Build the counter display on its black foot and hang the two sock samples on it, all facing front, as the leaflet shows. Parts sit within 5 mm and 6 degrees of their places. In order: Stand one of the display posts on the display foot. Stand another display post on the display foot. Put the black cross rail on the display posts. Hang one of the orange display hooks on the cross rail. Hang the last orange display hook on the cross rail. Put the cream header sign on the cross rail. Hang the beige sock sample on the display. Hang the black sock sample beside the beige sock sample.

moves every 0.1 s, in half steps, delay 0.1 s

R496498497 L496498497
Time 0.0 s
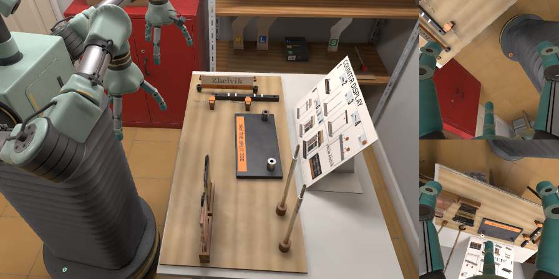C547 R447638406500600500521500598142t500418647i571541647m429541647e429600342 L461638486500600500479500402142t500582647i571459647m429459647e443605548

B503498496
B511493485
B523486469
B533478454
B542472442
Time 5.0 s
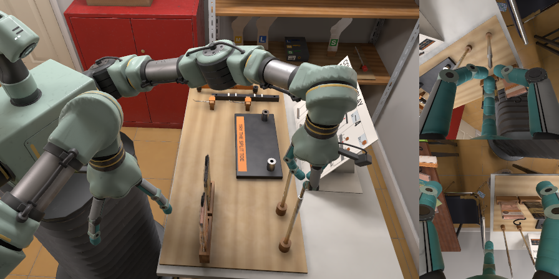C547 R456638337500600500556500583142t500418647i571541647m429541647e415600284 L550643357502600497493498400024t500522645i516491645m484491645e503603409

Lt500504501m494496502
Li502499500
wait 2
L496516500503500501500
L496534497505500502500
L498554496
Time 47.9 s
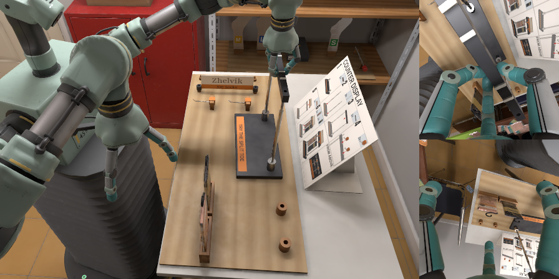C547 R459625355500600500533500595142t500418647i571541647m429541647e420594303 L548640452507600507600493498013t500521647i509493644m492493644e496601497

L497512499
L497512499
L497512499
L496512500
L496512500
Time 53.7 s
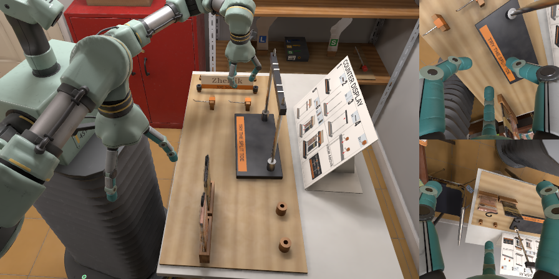C547 R459625355500600500533500594142t500418647i571541647m429541647e420594303 L523668481505600503600495496058t500537647i532481646m468482646e481623536

L508616592
L518614589499502503500
L525614590499502503500
L534614586
L538612581496502502500
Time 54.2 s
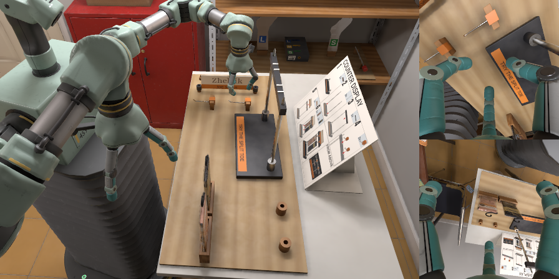C547 R459625355500600500533500594142t500418647i571541647m429541647e420594303 L525693500502600502600498494058t500537647i532481646m468482646e471635547

L541600569
L536580554
L523550533
L510524515
hold
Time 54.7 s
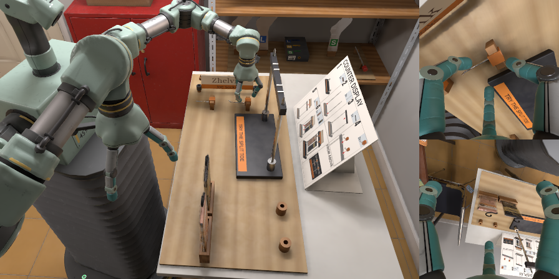C547 R459625355500600500533500594142t500418647i571541647m429541647e420594303 L532710512501600500600499493058t500537647i532481646m468482646e471639547

hold
hold
hold
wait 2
L498496496
hold
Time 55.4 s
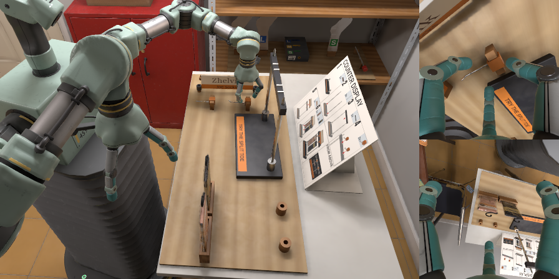C547 R459625355500600500533500594142t500418647i571541647m429541647e420594303 L533711513501600500600499493058t500537647i532481646m468482646e471640547

hold
L498508496501502502500
L496520497
L496532497
L496534497
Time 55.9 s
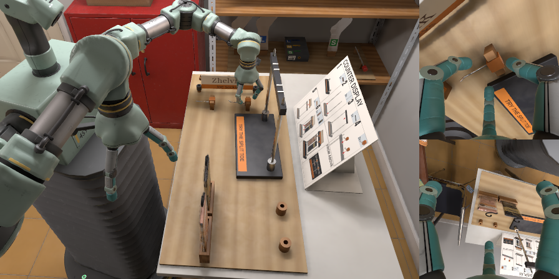C547 R459625355500600500533500594142t500418647i571541647m429541647e420594303 L533714512500600501600500493058t500537647i532481646m468482646e472641546

L497524499
hold
L497502499
Lt500496500i497502500m503502500
Lt500495500i496502500m504502500
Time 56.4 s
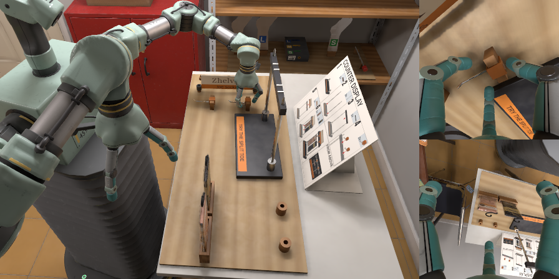C547 R459625355500600500533500595142t500418647i571541647m429541647e420594303 L533717512500600501600500492058t500537647i532481646m468482646e473642546

Lt500495500
Lt500495500i496502500m504502500
Lt500495500i497502500m504502500
Lt500501500i497502500
Lt500501500i497502501m504502501
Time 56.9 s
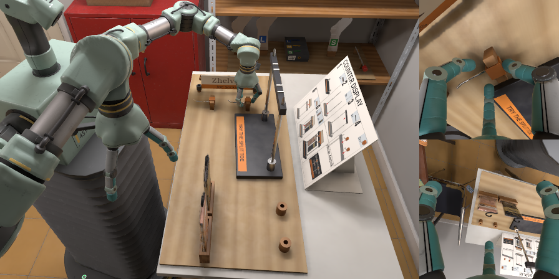C547 R459625355500600500533500594142t500418647i571541647m429541647e420594303 L533717512500600501600500492045t500531647i526485646m474485646e473642546

Li497502500m504502500
Li496502500m504502500
Li495503500m505503500
hold
Li496502500m504503500
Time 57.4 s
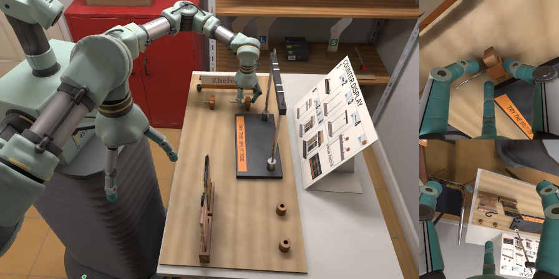C547 R459625355500600500533500595142t500418647i571541647m429541647e420594303 L533717512500600501600500493037t500533647i521488647m480488647e473642546

Li496503500m505503500
Li496503500m505503500
Li496503500m505503500
Li495502500m505503500
Li495502500m505503500
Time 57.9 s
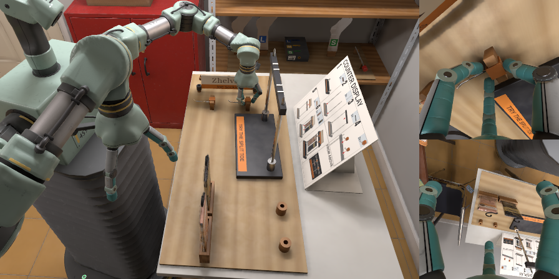C547 R459625355500600500533500594142t500418647i571541647m429541647e420594303 L533717512500600501600500493029t500533647i516491647m486492647e473642546

Li495502500m505503500
Li495503500m505503500
Li495503500m501500500
Li495503500m500500499
Li495503500
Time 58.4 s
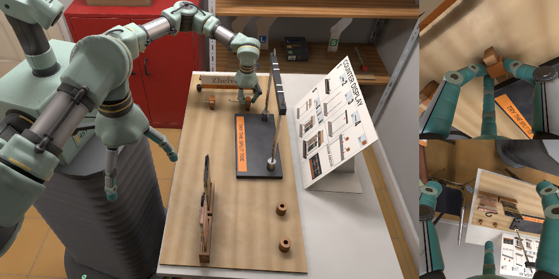C547 R459625355500600500533500594142t500418647i571541647m429541647e420594303 L533717512500600501600500493021t500533647i509494647m490494647e473642546

Lt500498500i498501499m503502499
Lt500494498i495504496m507505496
Lt500490497i492506494m511507494
Lt500489496i491507493m511507493
Li492507494m509506495
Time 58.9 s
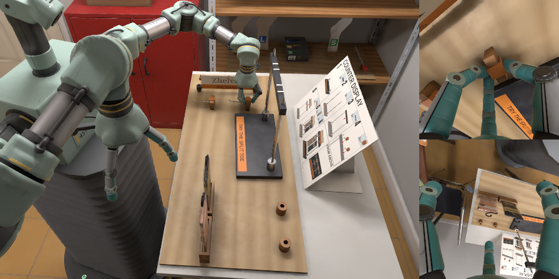C547 R459625355500600500533500595142t500418647i571541647m429541647e420594303 L533717512500600501600500493016t500532647i506495646m493495646e473642546

hold
Lm508506495
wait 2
L497472499
L496446497i493508494m507507495
L491414491
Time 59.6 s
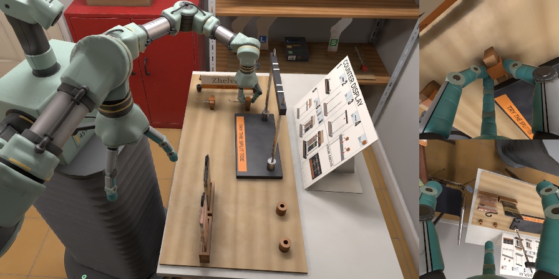C547 R459625355500600500533500595142t500418647i571541647m429541647e420594303 L533717512500600501600500493015t500532646i506495646m494495646e473642546

L482396482500498500500
L468384467
L458378452
L454378436500498500500t500490497i494508495
L455380427500498500500
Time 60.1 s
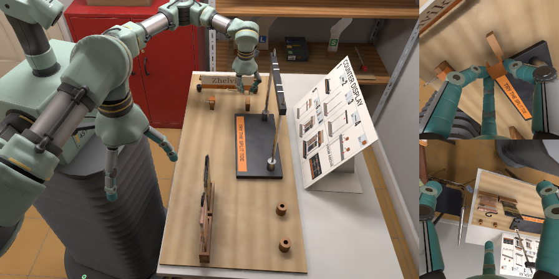C547 R459625355500600500533500594142t500418647i571541647m429541647e420594303 L529698508501600500600499493015t500532646i506496645m494496645e470636548

L462382419500498500500
L469382415500498500500e537454466
L484382414500498500500e545444455
L497382414500496500500
L514382417m506507496
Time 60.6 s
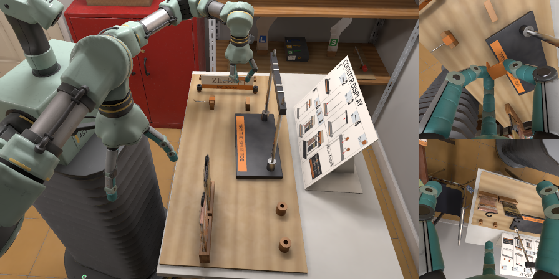C547 R459625355500600500533500594142t500418647i571541647m429541647e420594303 L523675493501600500600499495015t500532646i507496645m494496645e475629544

L529382419500496500500
L546384426
L562390431499498498500
L579396443499498498500
L590406451i494508496m505507496
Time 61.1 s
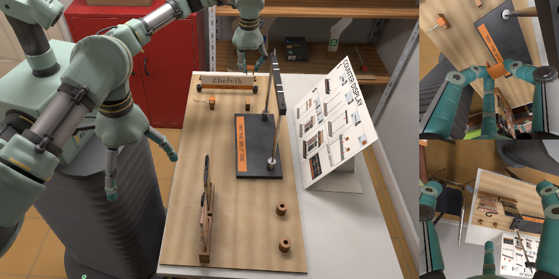C547 R459625355500600500533500594142t500418647i571541647m429541647e420594303 L530651476501600500600499497015t500532646i507496645m494496645e487612526

L590424464
L580446476501498497500
L555482488
L531508496
L512520501
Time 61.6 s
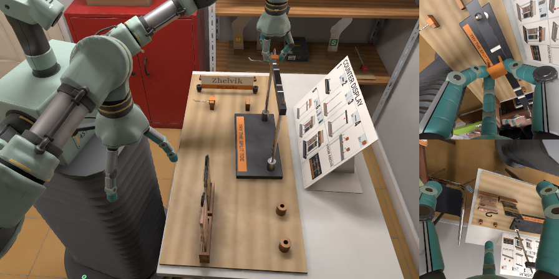C547 R459626354500600500533500595142t500418647i571541647m429541647e420594303 L546640470502600500600498498015t500532647i507497646m494496645e492604511

hold
hold
hold
Lt500489497m504507497
hold
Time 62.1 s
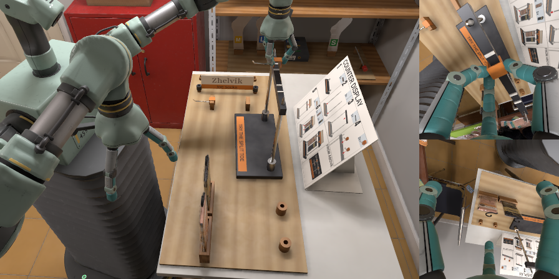C547 R459625355500600500533500595142t500418647i571541647m429541647e420594303 L547642470502600500600498498015t500532647i506497646m493496646e493605511

L496498500
L495502503501500497500
L493506504
L493510504
L494512501
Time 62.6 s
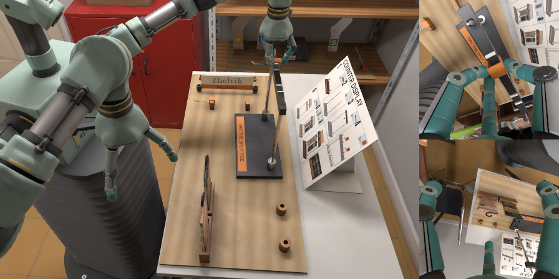C547 R459625355500600500533500594142t500418647i571541647m429541647e420594303 L547643471503600501600497498016t500533647i506497646m493497646e492606512

L496512500
L497514499
L497514499
L497514499
L497512499
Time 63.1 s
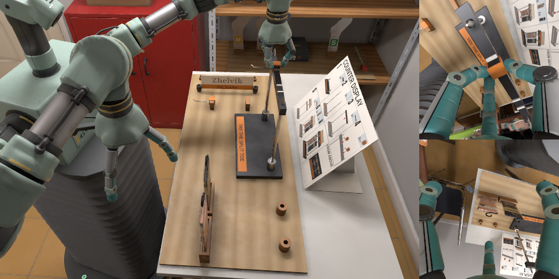C547 R459625355500600500533500594142t500418647i571541647m429541647e420594303 L547646471503600501600497498016t500533647i506497646m493497646e493608513

L497512499
L497512499
L496514500
L496514500
L496510500
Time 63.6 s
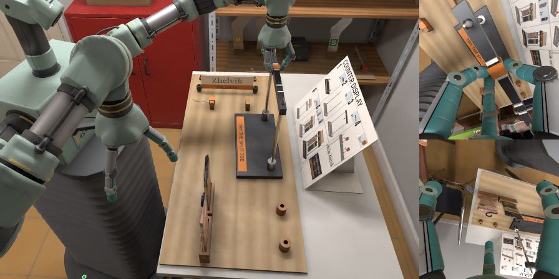C547 R459625355500600500533500595142t500418647i571541647m429541647e420594303 L547649471503600501600497498016t500533647i506497646m493497646e493610514

hold
L497496499
hold
hold
L498498501t500488496i495507496m503507497
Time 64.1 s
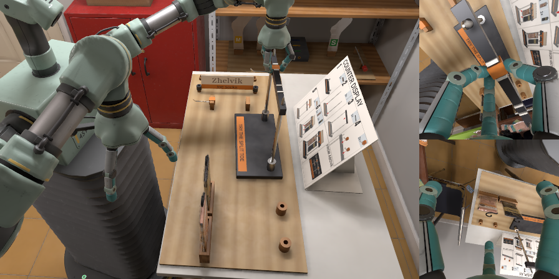C547 R459625355500600500533500594142t500418647i571541647m429541647e420594303 L547650471504600501600496498015t500533647i506497646m493497646e493610514

hold
hold
Lt500494498i497504498m502504498
Lt500499500i500501500m500501500
Lt500501500i501499500m499499500
Lt500502500i502499500m498499500
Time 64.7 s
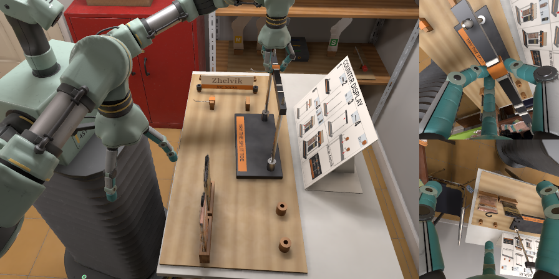C547 R459625355500600500533500595142t500418647i571541647m429541647e420594303 L547650471504600501600496498018t500534647i507496646m492496646e493610515

Lt500503500i504498500m496498500
Lt500507500i510495500m490495500
Lt500512499i522487500m478487500
Lt500508500
Lt500501500
Lt500495500m494496500
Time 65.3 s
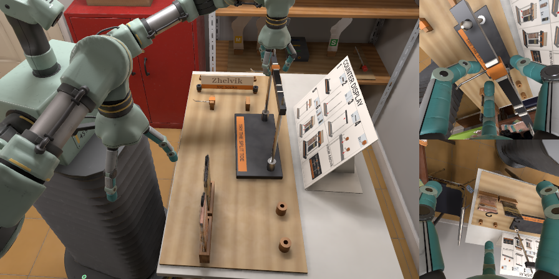C547 R459625355500600500533500594142t500418647i571541647m429541647e420594303 L547650471503600501600497498051t500545646i524486646m476486646e493610515

Lt500493500
Lt500493500
Lt500494500
hold
hold
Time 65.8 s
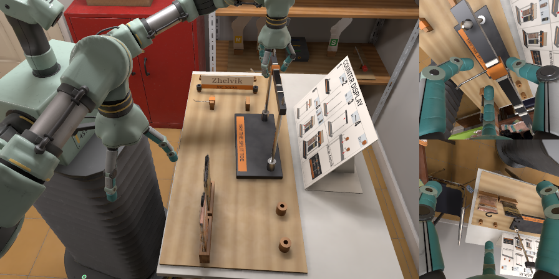C547 R459625355500600500533500595142t500418647i571541647m429541647e420594303 L547650471503600501600497498055t500537647i530483646m470482646e493610515

hold
L497478499t500502500i502499500m498499500
L494458501
L479446512
L461450529
L432468552
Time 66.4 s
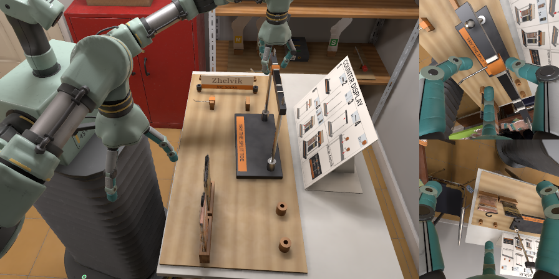C547 R459625355500600500533500594142t500418647i571541647m429541647e420594303 L546646471503600501600497498057t500537647i532482646m468482646e492607514

L410492571
L398520582500502500500
L395546586
L400566581499502503500
L406580576499502503500
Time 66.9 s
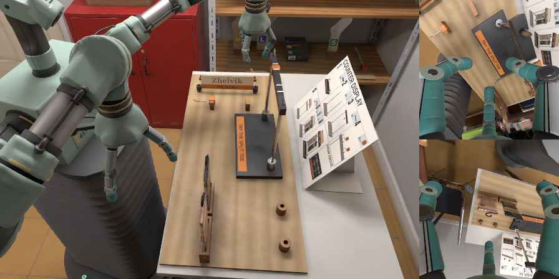C547 R459625355500600500533500595142t500418647i571541647m429541647e420594303 L531645484504600501600496498058t500537647i532481646m468481646e482610531

L412592571
L417598566499502503500
L421604562
L426608557499502503500
L428614554
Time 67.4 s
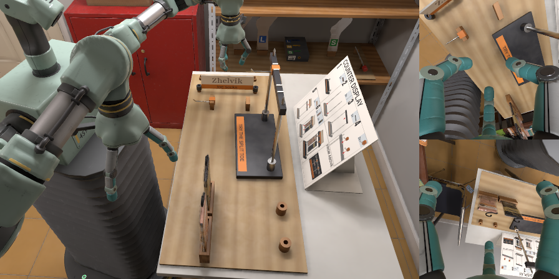C547 R459625355500600500533500594142t500418647i571541647m429541647e420594303 L513665500503600500600497497058t500537647i532481646m468481646e464627551

L434618551501502502500
L438622546
L444624544500502500500
L448628539500502500500
L453628537498504501500
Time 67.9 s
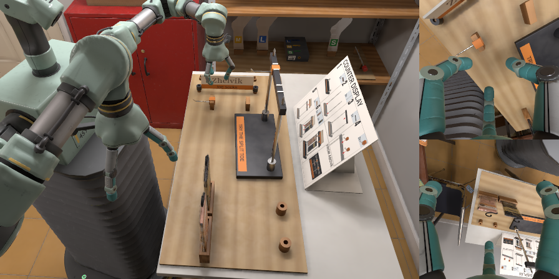C547 R459625355500600500533500595142t500418647i571541647m429541647e420594303 L501689510502600500600498495058t500537647i532481646m468481646e449637560

L462616528
L471598519
L483564511
hold
hold
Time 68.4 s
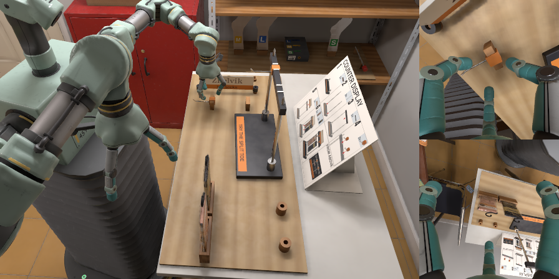C547 R459625355500600500533500594142t500418647i571541647m429541647e420594303 L495709514501600499600499494058t500537647i532481646m468481646e443639562

L497500499
hold
hold
L499510498501500502500
L499522498
L497534499
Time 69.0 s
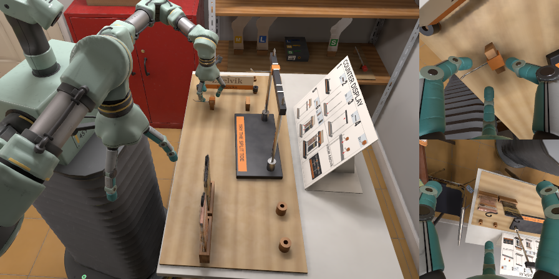C547 R459625355500600500533500594142t500418647i571541647m429541647e420594303 L495711515502600499600498494058t500537647i532481646m468481646e443640562

L497536499
L497526499
L498514501502502499500
hold
Lt500496500i497502500m503502500
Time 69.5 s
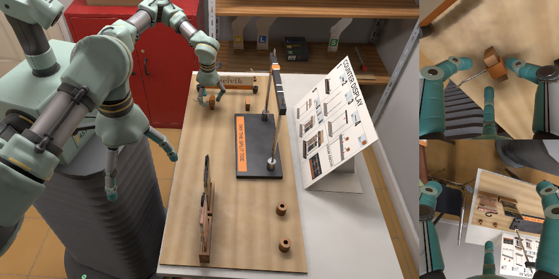C547 R459625355500600500533500595142t500418647i571541647m429541647e420594303 L495717515501600500600499494058t500537647i532481646m468481646e445640561

L497498499500500500500t500495500i496502500
Lt500495500m503502500
Lt500495500i496502500m503502500
Lt500498500i497502500m503502500
Lt500501500i497502501m503502501
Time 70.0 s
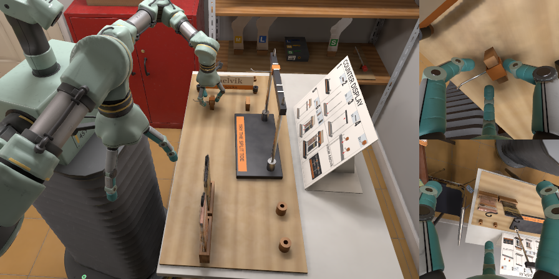C547 R459625355500600500533500595142t500418647i571541647m429541647e420594303 L495718515501600500600499493049t500532647i528484646m471483646e445640561

Lt500501500i497502501m503502501
Li496502500m504502500
L497496499i495503500m505503500
Li495503500m505503500
Li495503500m504502500
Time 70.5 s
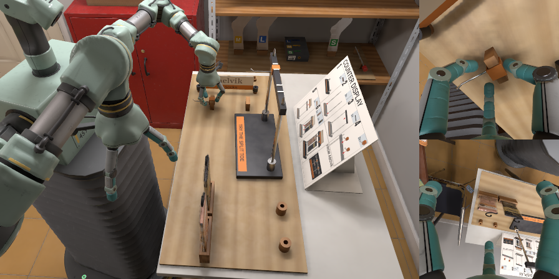C547 R459625355500600500533500595142t500418647i571541647m429541647e420594303 L495718515501600500600499493042t500533647i523487647m476486647e445640561

Li495503500m505503500
Li495503500m505503500
Li495503500m505503500
Li495503500m505503500
Li495503500m505503500
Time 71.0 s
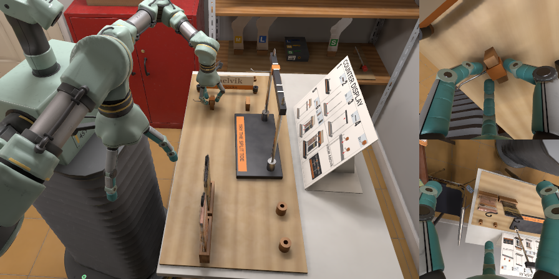C547 R459625355500600500533500594142t500418647i571541647m429541647e420594303 L495718515501600500600499493030t500533647i515491647m484491647e445640561

Li495503500m505503500
Li495503500m505503500
Li495503500m505503500
Li499501499m505503499
Lm506503499
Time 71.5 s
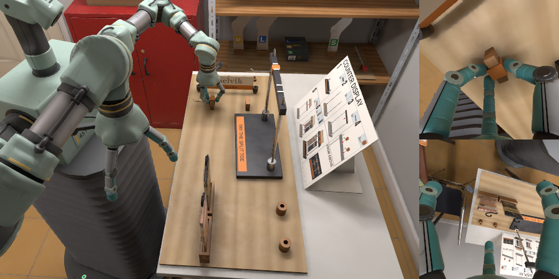C547 R459625355500600500533500595142t500418647i571541647m429541647e420594303 L495718515501600500600499493022t500533647i510494648m490494647e445640561

Lt500497499i496502498m502501499
Lt500493498i492505496m506504496
Lt500490497i488507494m509506493
Lt500489497i489507494m511507493
Lm510506494
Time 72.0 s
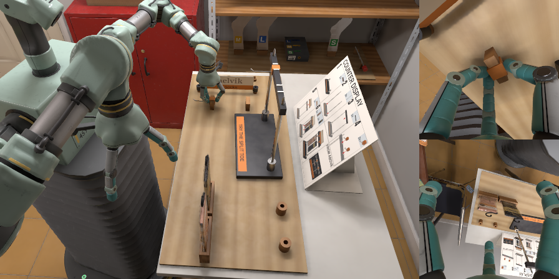C547 R459625355500600500533500594142t500418647i571541647m429541647e420594303 L495718515501600500600499493016t500532647i506496646m494495646e445640561

hold
Li491507494
Li490507494
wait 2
L497472499
L499448498
L506416495
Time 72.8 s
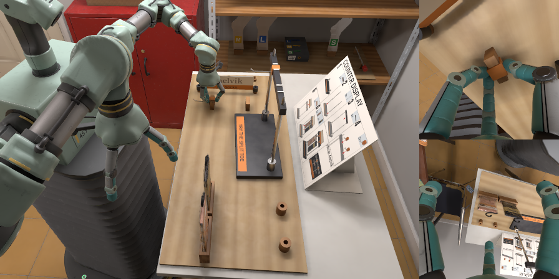C547 R459625355500600500533500595142t500418647i571541647m429541647e420594303 L495717515500600500600500493015t500532647i506496646m494495646e445640561

L516398488
L530382480
L540374473502498499500
L550372466
L554372460
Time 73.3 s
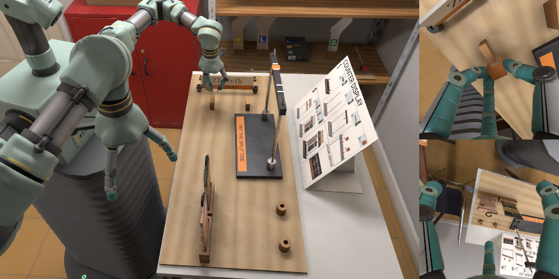C547 R459625355500600500533500595142t500418647i571541647m429541647e420594303 L499698513501600500600499493015t500532647i505496646m494495646e447638561

Re504500503 L556372454e584456458
L557374449e587444450
L557376445
L560378441502498499500
L560384437
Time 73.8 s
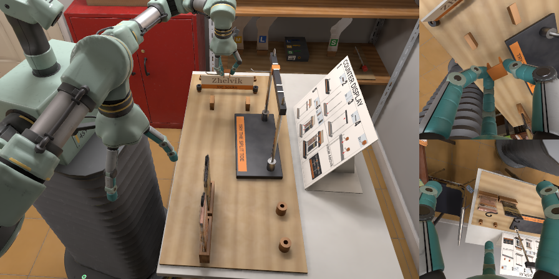C547 R459625355500600500533500595142t500418647i571541647m429541647e420594303 L512672503501600501600499494015t500532647i505496646m494495646e465627551

L562386431502498499500
L563390424
L563394420
L562400413502498499500
L562406409
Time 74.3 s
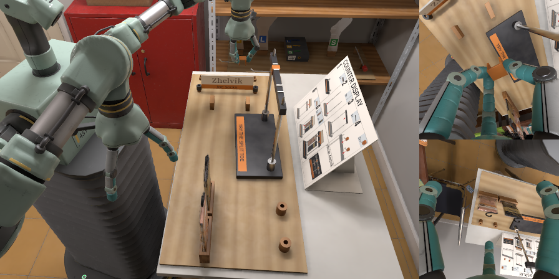C547 R459625355500600500533500594142t500418647i571541647m429541647e420594303 L525650489501600501600499495015t500532647i505496646m494495646e480612535

L561414403
L562422395
L560434387
L558446379501500497500
L553466373
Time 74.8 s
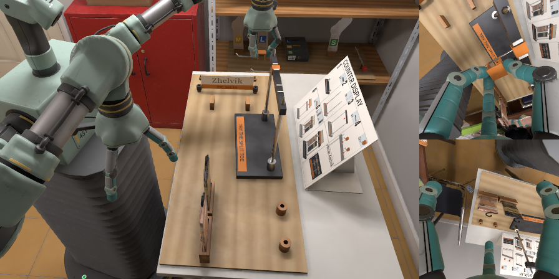C547 R459625355500600500533500594142t500418647i571541647m429541647e420594303 L536636472501600502600499496015t500532647i505496646m494495646e488601517

L547488369501498497500
L534518380
L523540399
L512554434
L505554464
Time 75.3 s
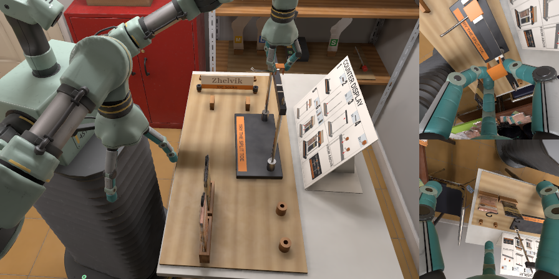C547 R459626354500600500533500594142t500418647i571541647m429541647e420594303 L545635447501600503600499497015t500532647i505496646m494495646e496598492

L501540488
L497522499
hold
hold
hold
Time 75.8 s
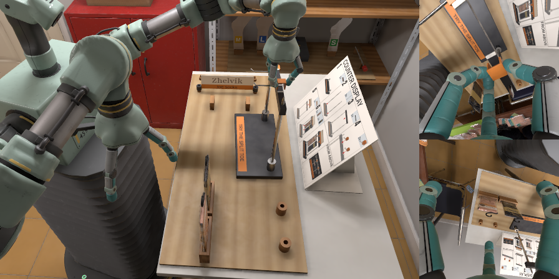C547 R459625355500600500533500595142t500418647i571541647m429541647e420594303 L546642443502600503600498497015t500532647i505496646m494495646e499603491

hold
hold
hold
L497498504
hold
hold
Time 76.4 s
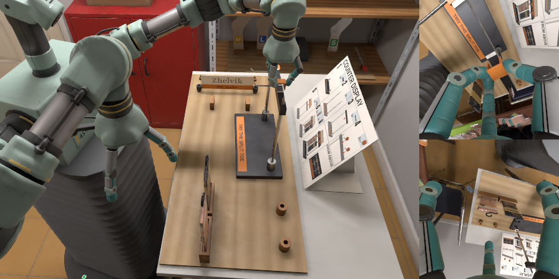C547 R459625354500600500533500594142t500418647i571541647m429541647e420594303 L546643443502600503600498497015t500532647i505496646m494495646e499603491

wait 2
L496500502503500501500
L496502502
L496506502502502504500
L496508502
L496512502
